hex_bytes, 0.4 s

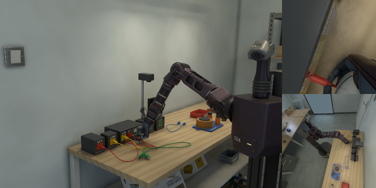R -39 540 1461, -83 39 -40, 32 92 23, 0, tips 15 31 89, 16 44 91, 6 36 55, -8 33 51, -18 33 46. Base. Camera 574, 0 20 98, 100 -1 0

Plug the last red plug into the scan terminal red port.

8207EE803800800800FFF80E8587C58167AA7BB80180D7ED80180B7F07FB80D7F1800800800
